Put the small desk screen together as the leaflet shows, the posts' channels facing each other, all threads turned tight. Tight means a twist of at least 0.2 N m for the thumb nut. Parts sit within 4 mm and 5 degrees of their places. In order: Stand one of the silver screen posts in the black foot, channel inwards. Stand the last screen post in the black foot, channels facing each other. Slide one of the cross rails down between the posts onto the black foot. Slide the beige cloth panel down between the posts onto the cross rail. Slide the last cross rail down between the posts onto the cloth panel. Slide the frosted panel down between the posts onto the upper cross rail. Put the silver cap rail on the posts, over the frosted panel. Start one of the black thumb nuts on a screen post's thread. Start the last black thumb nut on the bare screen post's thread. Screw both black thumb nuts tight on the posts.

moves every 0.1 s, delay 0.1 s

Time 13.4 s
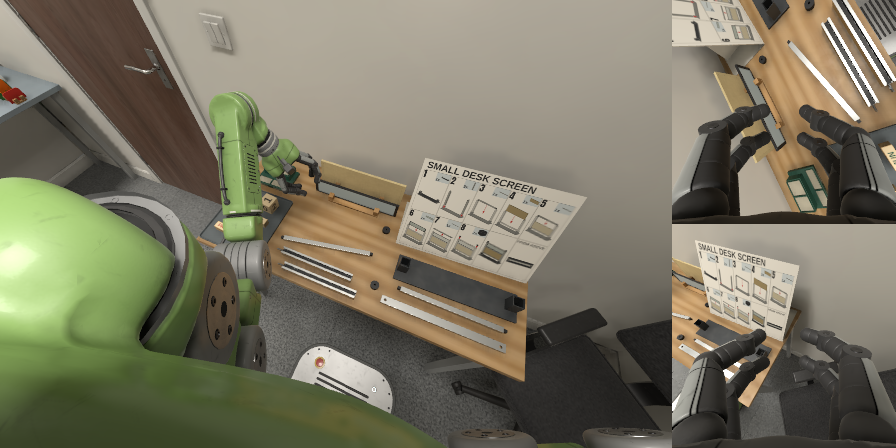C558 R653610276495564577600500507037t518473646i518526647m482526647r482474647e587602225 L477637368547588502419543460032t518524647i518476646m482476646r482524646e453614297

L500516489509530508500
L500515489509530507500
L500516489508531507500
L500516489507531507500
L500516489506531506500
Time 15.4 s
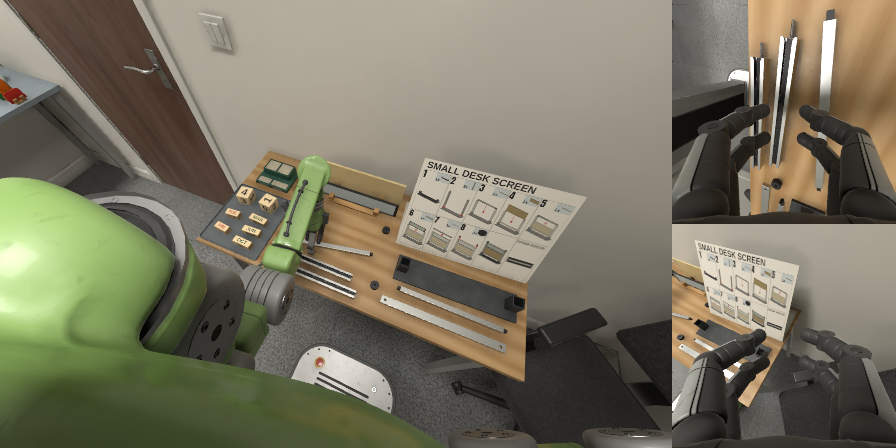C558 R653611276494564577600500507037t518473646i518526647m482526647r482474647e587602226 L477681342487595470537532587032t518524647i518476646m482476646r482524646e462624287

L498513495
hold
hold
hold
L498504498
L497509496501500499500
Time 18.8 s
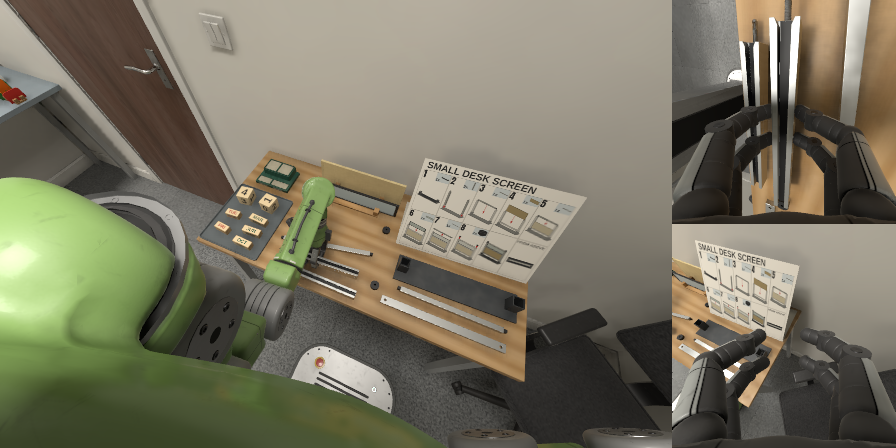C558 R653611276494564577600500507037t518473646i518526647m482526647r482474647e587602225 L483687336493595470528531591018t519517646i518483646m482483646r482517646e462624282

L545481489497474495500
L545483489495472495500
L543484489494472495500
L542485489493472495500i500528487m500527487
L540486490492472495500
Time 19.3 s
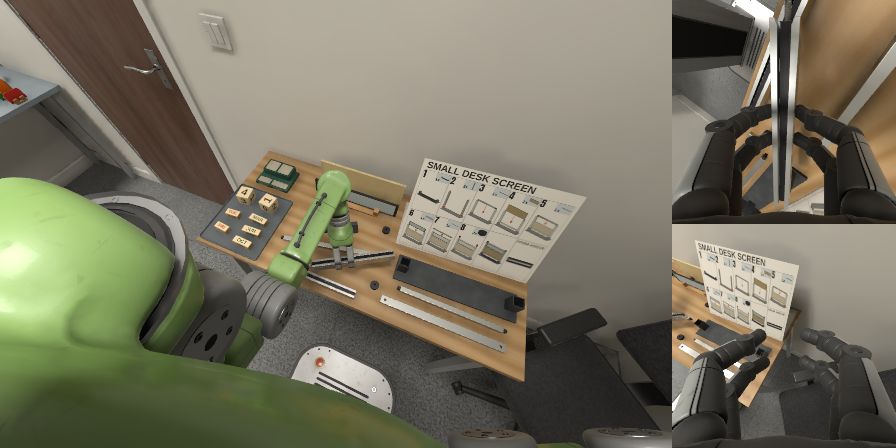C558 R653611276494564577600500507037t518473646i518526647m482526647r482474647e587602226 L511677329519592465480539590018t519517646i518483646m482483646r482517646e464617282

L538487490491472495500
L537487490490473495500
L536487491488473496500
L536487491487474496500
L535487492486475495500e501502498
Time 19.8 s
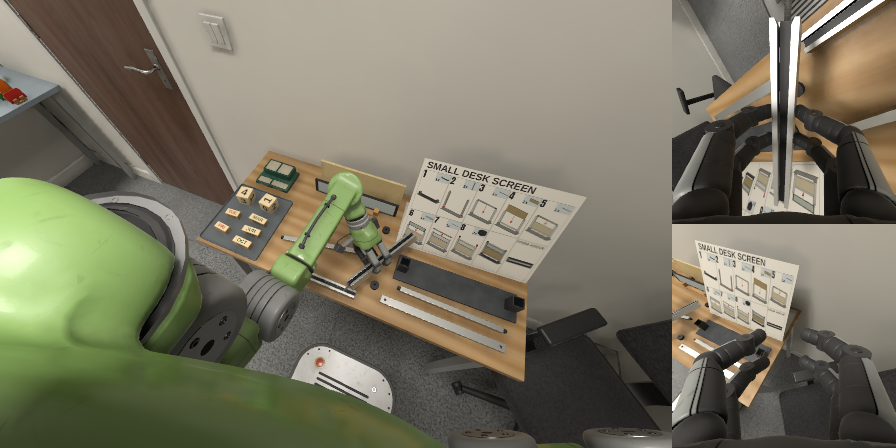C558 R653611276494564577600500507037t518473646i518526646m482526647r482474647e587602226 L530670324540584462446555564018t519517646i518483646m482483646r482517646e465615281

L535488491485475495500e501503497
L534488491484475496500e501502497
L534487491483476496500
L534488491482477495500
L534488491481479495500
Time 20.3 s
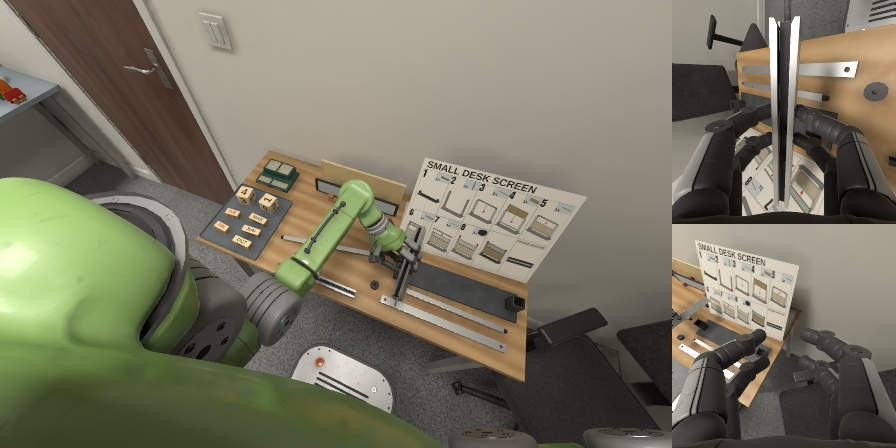C558 R653610276494564577600500507037t518473646i518526647m482526647r482474647e587602226 L550664319562569463431571517018t519517646i518483646m482483646r482517646e466615279

L534488491480480495500
L535488492479480495500
L536488491478481495500
L536488491477482495500
L536488491476483495500
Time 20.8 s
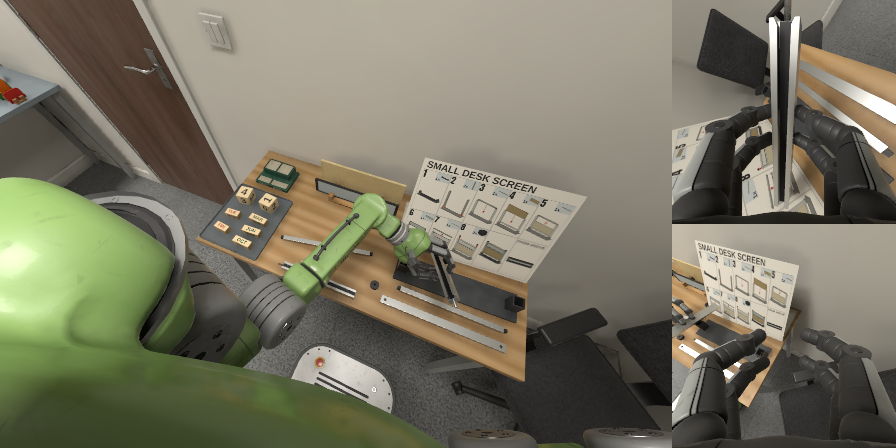C558 R653610276494564577600500507037t518473646i518526647m482526647r482474647e587602226 L570657313579550465440571464018t519517646i518483646m482483645r482517646e469616279

L536487491476484494500
L538487490476485494500
L540486490475487494500
L541486489475488494500
L543486489474489494500
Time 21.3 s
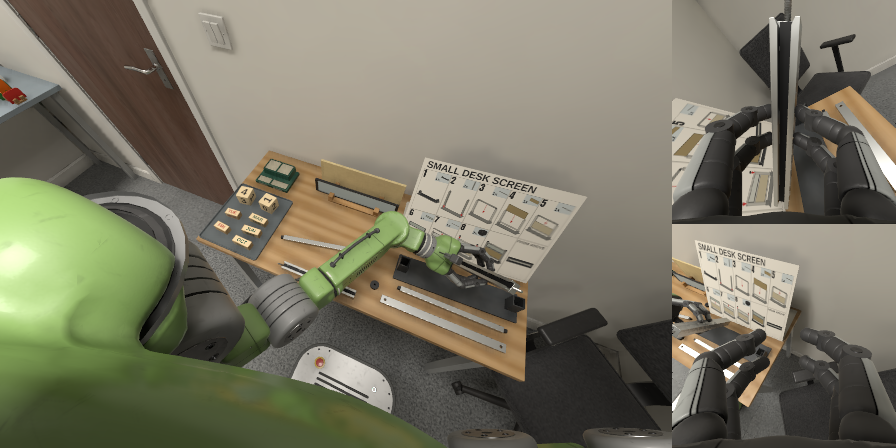C558 R653610276495564577600500507037t518473646i518526647m482526647r482474647e586602226 L592650308591527470460547421018t519517646i518483646m482483645r482517646e476618280

L545485488474490493500
L547485488475491493500e530499505
L547487488477493494500
L543490489480495494500
L531498492487497496500t500478490i500527487m500527488r500471485
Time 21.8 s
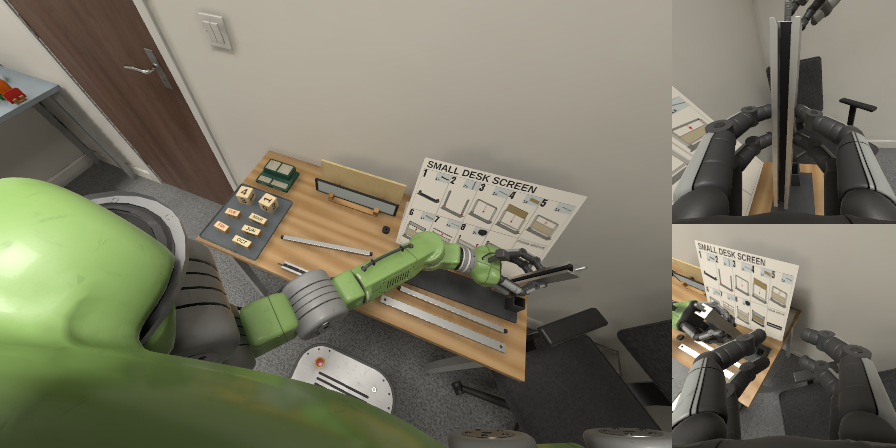C558 R653610276495564577600500507037t518473646i518526646m482526647r482474647e586602226 L619643301597503477477506403018t519517646i518483646m482483645r482517646e491618282

L518505496494498498500
L507504498498499499500
L501500499
hold
hold
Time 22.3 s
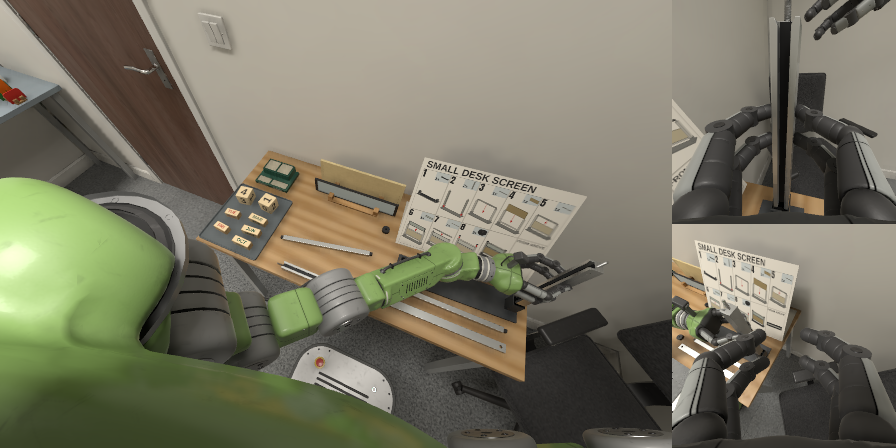C558 R653610276495564577600500507037t518473646i518526647m482526647r482474647e586602226 L624644299598500479479500402018t519517646i518483646m482483646r482517646e496619283

hold
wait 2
Lt500479490i500527488m500526489
L498498500
hold
hold
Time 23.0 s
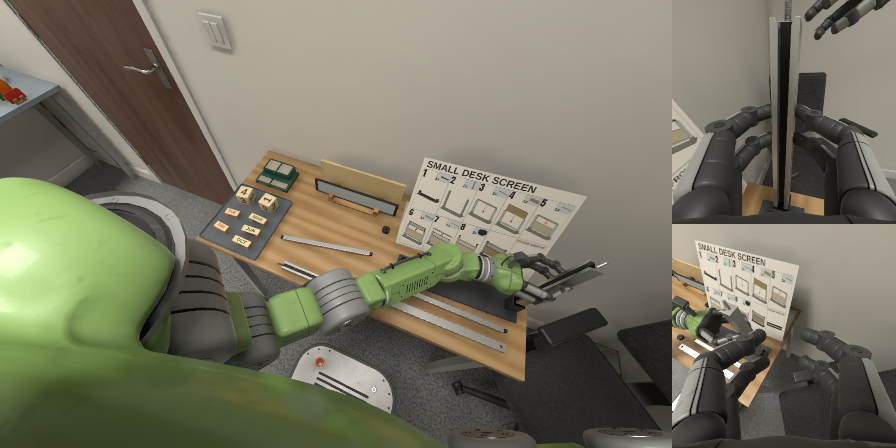C558 R653610276494564577600500507037t518473646i518526647m482526647r482474647e586602226 L624644300598500479479501402018t519517646i518483646m482483646r482517646e496619283

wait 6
L500502499499499500500
L501505499499498500500
L500505500
L499504500500499499500
L499504500
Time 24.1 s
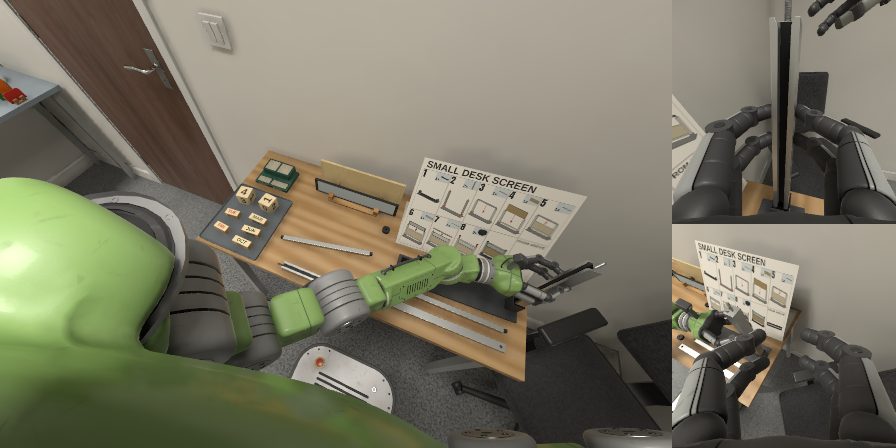C558 R653610276494564577600500507037t518473646i518526647m482526647r482474647e586602226 L625647300598499481481500402018t519517646i518483646m482482646r482517646e496621283

L499505499
L498505499
L498509499
L499516499
L499522499
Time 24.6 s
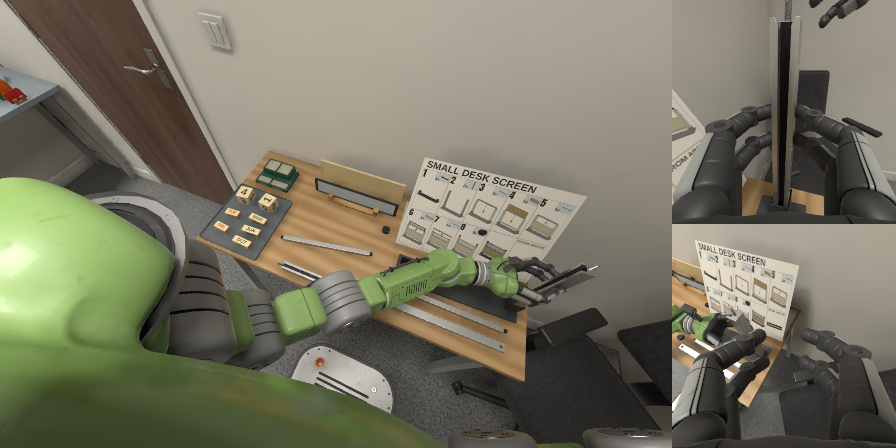C558 R653610276494564577600500507037t518473646i518526646m482526646r482474647e586602226 L625651300598499481481500402018t519517646i518483646m482482646r482517646e498623283

L498517499
L498508500
L499503500
L498503499
hold
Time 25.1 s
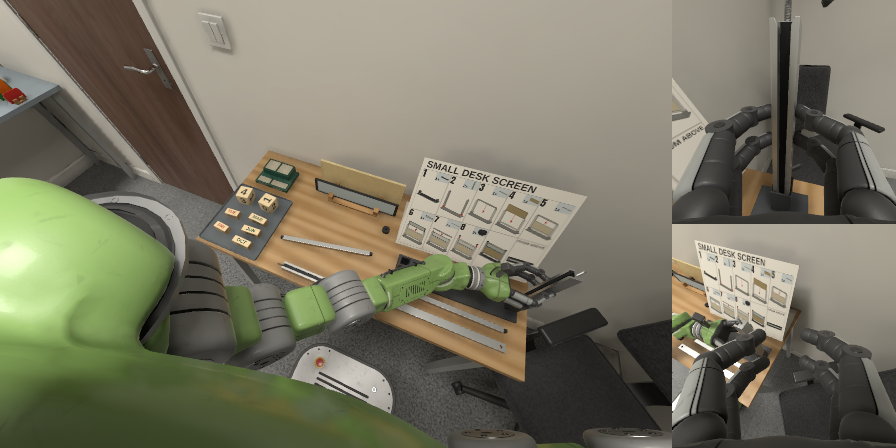C558 R653610276494564577600500507037t518473646i518526647m482526647r482474647e586602226 L625658300598499481481500402018t519517646i518483646m482482646r482517646e500624284

hold
hold
Ri500501500m500501500r500499500 Lt500483493i500520492m500520493r500478490
Lt500494498i500507498m500507498r500492497
Lt500501500i500499500m500499500r500501500
Lt500501500r500501500
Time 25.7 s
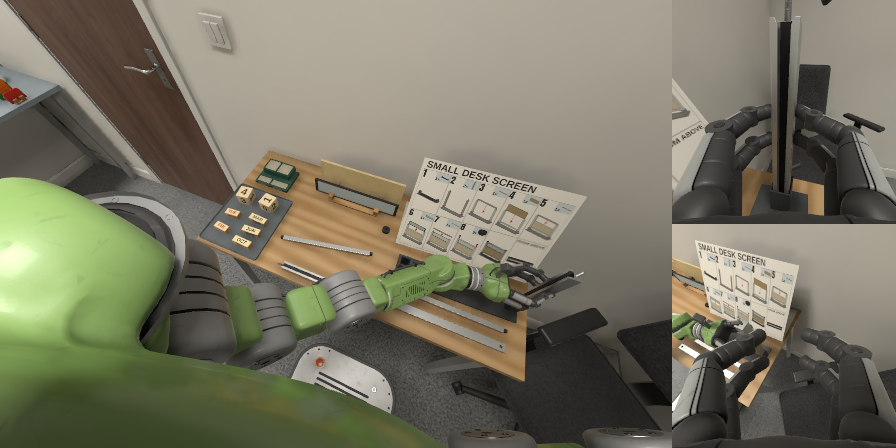C558 R653610276494564577600500507038t518473646i518527647m482527647r482473647e586602226 L625658300598499481481500402020t519518646i518482646m482482646r482518646e500624284

Lt500502500i500499500m500499500r500502500
L499499500t500502500i500499500m500499500r500502500
Lt500505500i500496500m500496500r500505500e503495501
Li500495500m500495500
Li500496500m500496500
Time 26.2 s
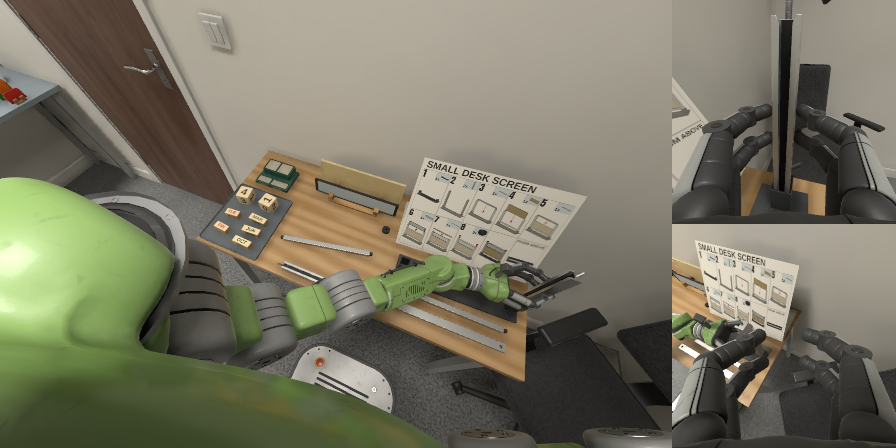C558 R653611276494564577600500507038t518473646i518527647m482527647r482473647e586602226 L625659300598499481481500402028t519522646i518478646m482478646r482522646e500624284

Lr500502500
Lt500501500
hold
hold
hold
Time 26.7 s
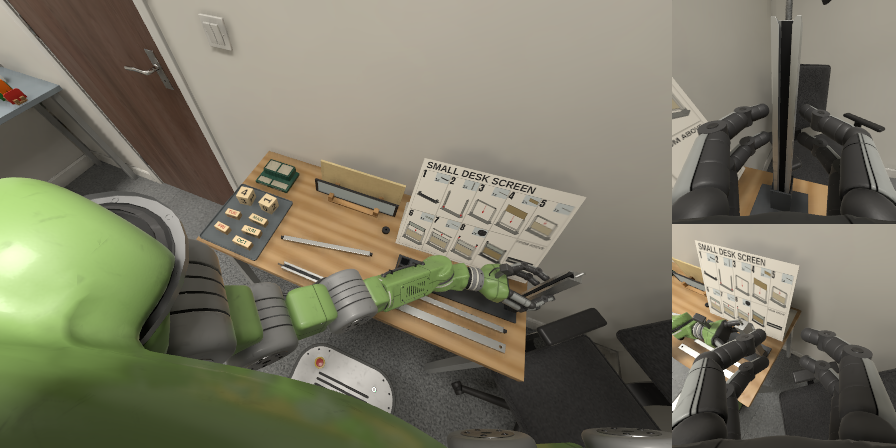C558 R653611276494564577600500507038t518473646i518527647m482527647r482473647e586603226 L625659300598499481481500402034t519525646i518475646m482475646r482525646e500624284

L497498500
L489492502
R497499500 L479485507500500501500
R488501506499499499500 L468482515500499502500
R477503513497498498500 L461482522500498503500
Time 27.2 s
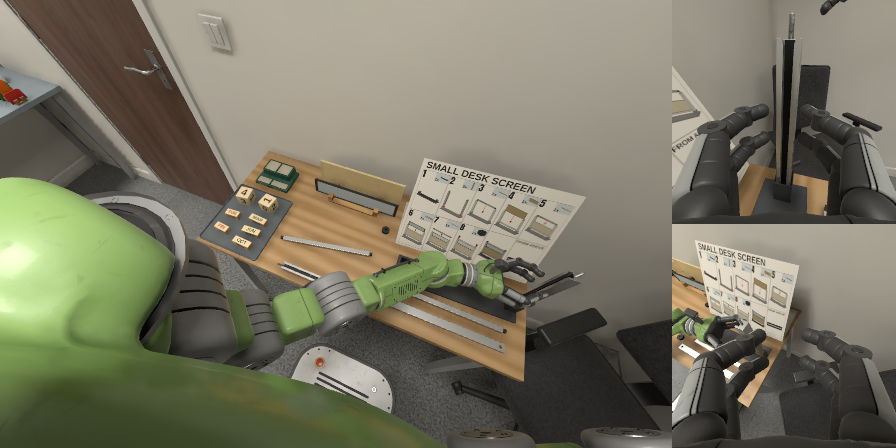C558 R651611277494564576600500508038t518473646i518527647m482527647r482473647e584603226 L617654304598501482482499402034t519525646i518475646m482475646r482525646e491624283

R466506520496497497500e481515509 L457484527499497503500
R460508525495496496500e477518510 L457485530499497504500e483498498
R457510528493495496500 L458487531499497504500
R456509528493494496500 L458488531499496505500
R456509528493493496500e480514510 L457489531499496505500
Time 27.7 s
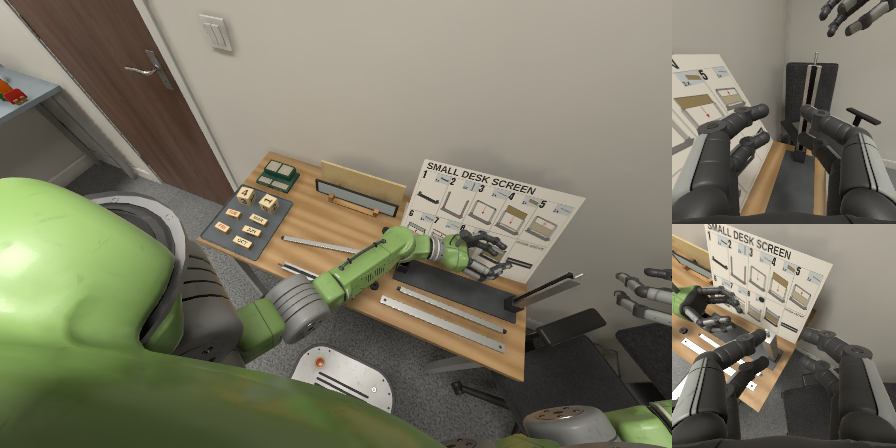C558 R631617291494573568599494515038t518473646i518527647m482527647r482473647e571611231 L595648320599509488488497401034t519525646i518475646m482475646r482525646e475622280

R456509528492493496500e484514510 L457489531500496505500
R456510528491492496500e484509510 L458488532499495505500
R455509528491492496500e484504509 L458487532499495506500e492493499
R455510529491491496500e486503510 L458489531499495506500e493500500
R456509529491491496500 L457489531499495506500e489500499
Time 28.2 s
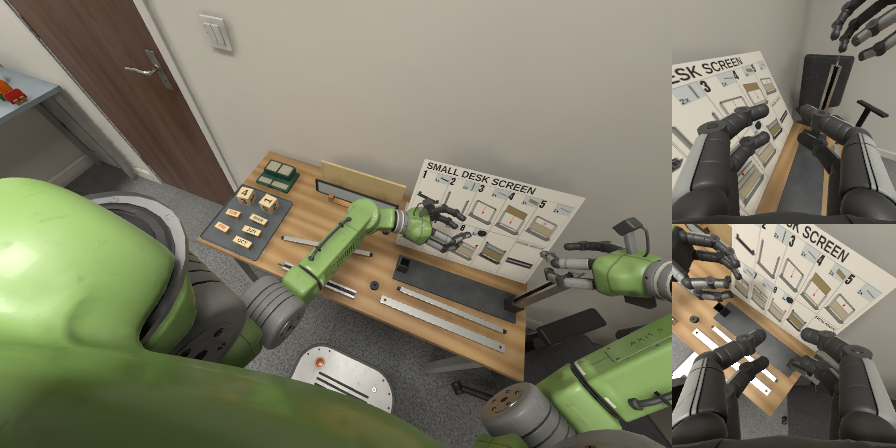C558 R607622307492584554595490531038t518473646i518527647m482527647r482473647e563615237 L572642338598520496497494400034t519525646i518475646m482475646r482525646e466618279

R455510528491491496500 L457488532499495506500e491498501
R455511527491490496500 L458488532499495506500e493498503
R455512525491490497500 L458489530499494506500e494499504
R454513522491490498500 L457488529499494507500e494499505
R452515518491490497500 L455488526499495507500e494500506
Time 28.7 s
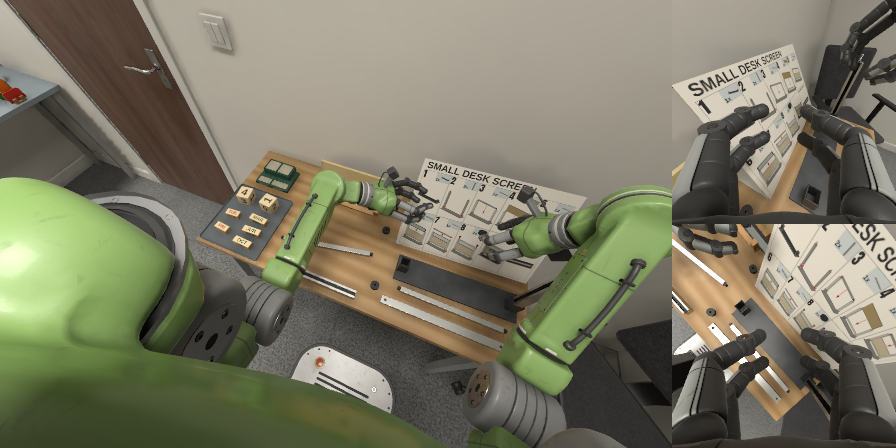C558 R583629321489593536587491549038t518473646i518527647m482527647r482473647e557614244 L549636355595531506509493401034t519525646i518475646m482475646r482525646e462617279

R452516515491490497500 L454488524499495506500e494499506
R452518511490489498500 L452488521499494506500e494501506
R452520508491489499500 L451487518500494507500e493498505
R453522504491489499500 L451487516500494507500e493498506
R453523502491489500500 L450487513499494506500e493498507
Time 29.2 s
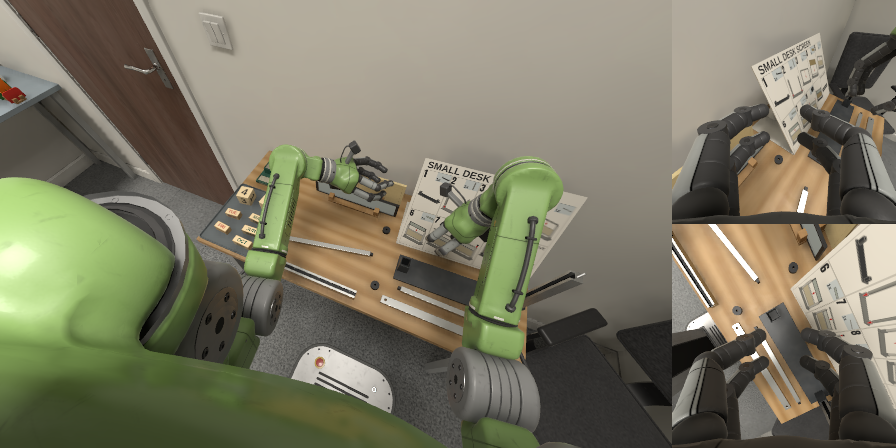C559 R557640327489598516575498567038t518473646i518527647m482527647r482473647e551614249 L523629367589543516521493402034t519525646i518475646m482475646r482525646e458616282

R453524500491490500500e488497508 L449487510499495506500e492501507
R453524499491490500500e488495507 L449487508500495506500e491501507
R454524498491490501500e488496509 L449488507499495506500e491497507
R454524498492490501500 L449487507499495506500e490496510
R454524498492491501500 L449487507500495506500e489495511
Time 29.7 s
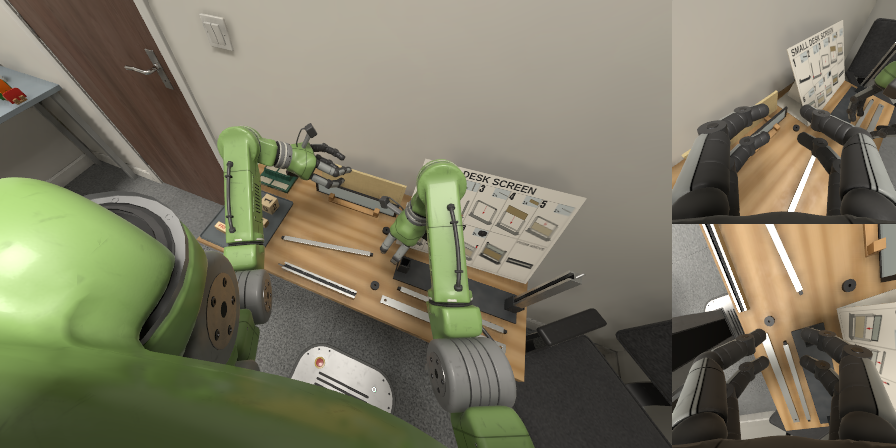C558 R531654327488599496560511579038t518473646i518527647m482527647r482473647e544613255 L495623373582552524532494405034t519525646i518475646m482475646r482525646e453616285

R454525498492491502500e485496515 L449487507500495506500e487496514
R454524498493491502500 L449487506499495505500e486494515
R454525498493492502500 L449487506499496505500
R454524498494493502500 L449488506500496505500
R455525498494493503500 L450487507500496505500
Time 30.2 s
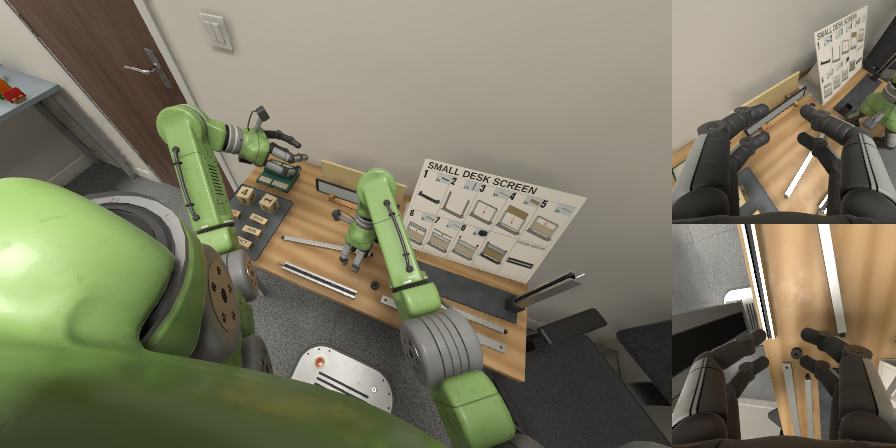C559 R506668326488597479547524585038t518473646i518527647m482527647r482473647e535612265 L467617377574560531541497409034t519525646i518475646m482475646r482525646e446611292

R456527497494494503500 L450487506500496504500
R461527496496495502500 L453487505500496504500
R472525495498496502500 L461490504500497503500
R484522495499498502500 L471492503500498502500
R494513496 L485495501
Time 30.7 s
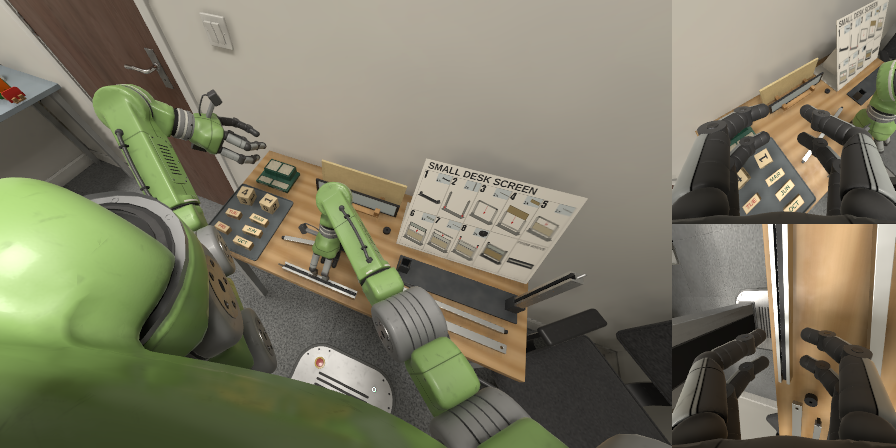C559 R488683323487594469538533586038t518473646i518527647m482527647r482473647e526614272 L443611381569564535546499411034t519525646i518475646m482475646r482525646e437602297

L497497499500499501500
hold
hold
hold
hold
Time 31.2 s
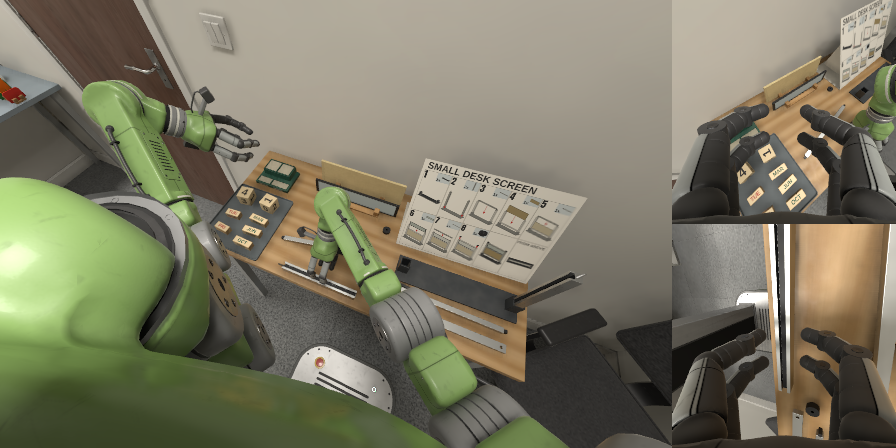C559 R487683323487594470538533586038t518473646i518527647m482527647r482473647e526615272 L442611381568564536547499412034t519525646i518475646m482475646r482525646e436602298

L501500498
hold
L502499498
hold
hold
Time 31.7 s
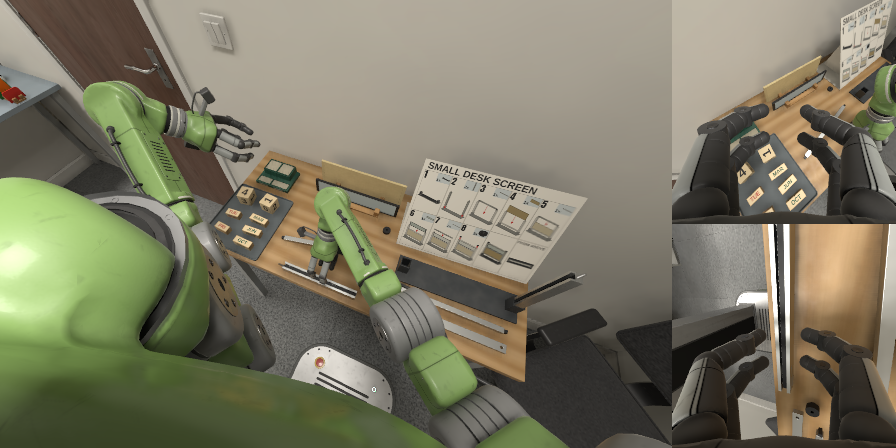C559 R487683324487594470538533586038t518473646i518527647m482527647r482473647e526615272 L442611381568564536547499412034t519525646i518475646m482475646r482525646e436602298

hold
R500504497
R500508495
R500512494
R499514494
R499515493
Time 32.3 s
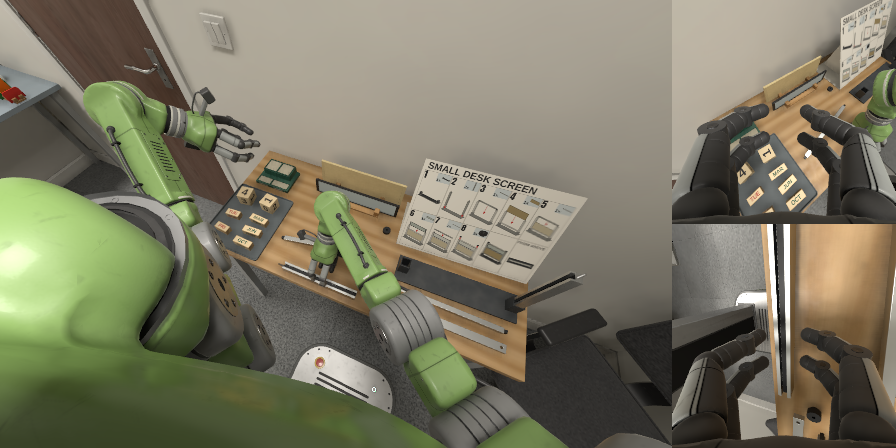C559 R487688322487594470538533586038t518473646i518527647m482527647r482473647e526617271 L442611381568564536547499412034t519525646i518475646m482475646r482525646e436602298

R499513494
R499511495
R499508497501500500500
hold
hold
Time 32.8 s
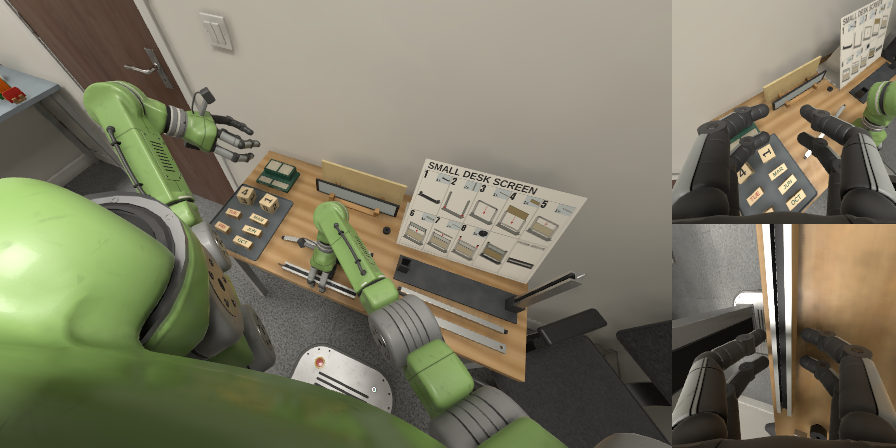C559 R487694320487595470538532587037t518473646i518526646m482526646r482473647e526619270 L442611381568564536547499412034t519525646i518475646m482475646r482525646e436602298

hold
Rt500502500i500498500m500498500r500503500
Rt500508500i500493500m500493500r500508500
Rt500511500i500489500m500489500r500511500
Rt500506499i500491498m500491498r500509498
Rt500513495i500479492m500479492r500521492
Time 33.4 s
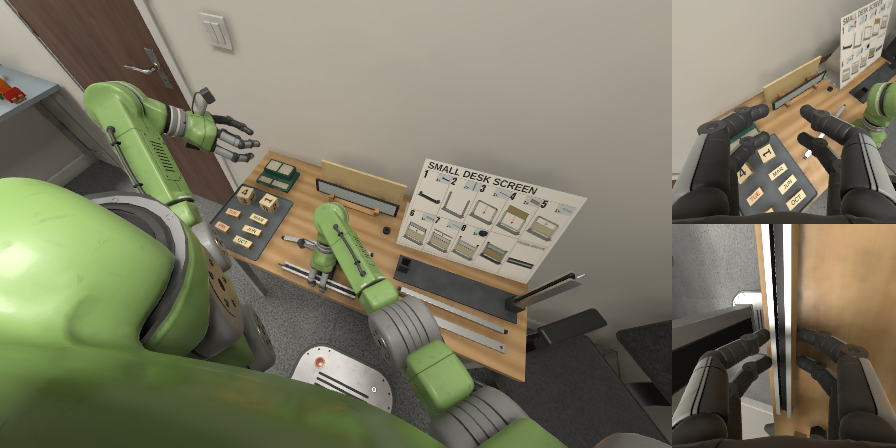C559 R486694320487595470538532587024t518480647i518520646m482520646r482480647e526619269 L442611381568564536547499412034t519525646i518475646m482475646r482525646e436602298

Rt500522489i500469484m500469484r500532483
Rt500523489i500467483m500467483r500534482
Ri500468483m500468483r500532483
hold
Rm500467482
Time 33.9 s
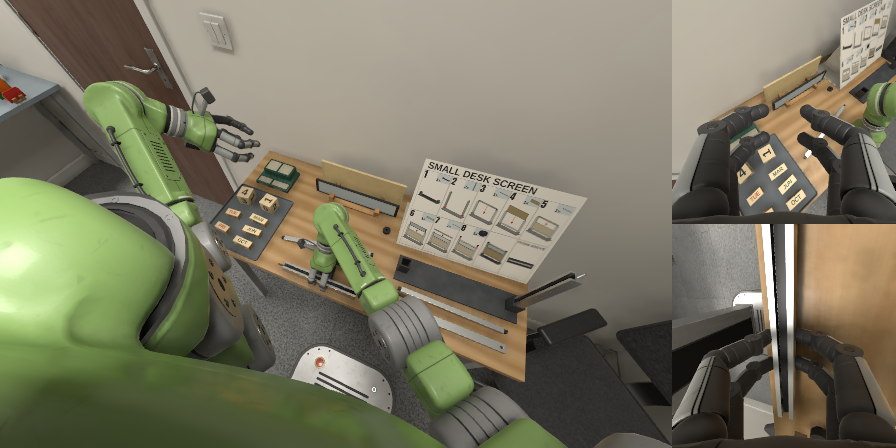C559 R487694320487595470538532587019t518483645i518518645m482518645r482483645e526619269 L442611381568564536547499412034t519525646i518475646m482475646r482525646e436602298

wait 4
R501499499
hold
hold
R502487499500500502500e503501497
R504475499501500504500
R513470500503500509500
R522469501504500515500
R527473502504500517500
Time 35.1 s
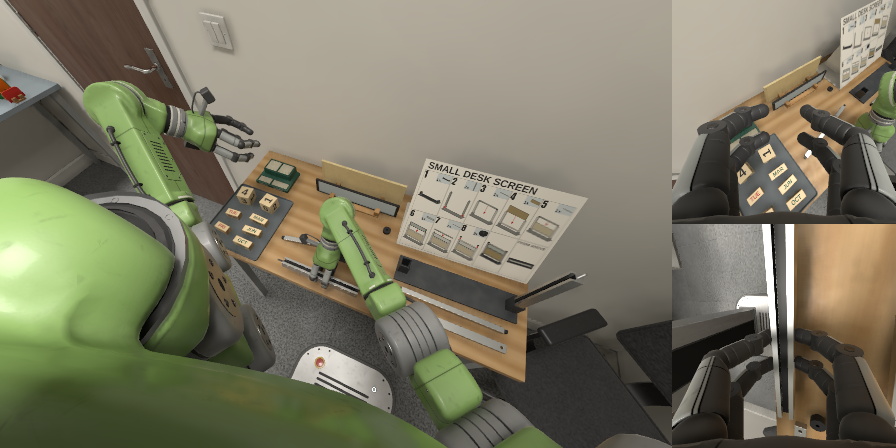C559 R490684320477594474535533588019t518483645i518518645m482518645r482483645e533620263 L443611381568564536547499412034t519525646i518475646m482475646r482525646e437602298

R529478503504500518500
R529482503505500518500t500520491i500467482r500530485
R527485503506500517500
R526486502506500517500
R526487502506500517500
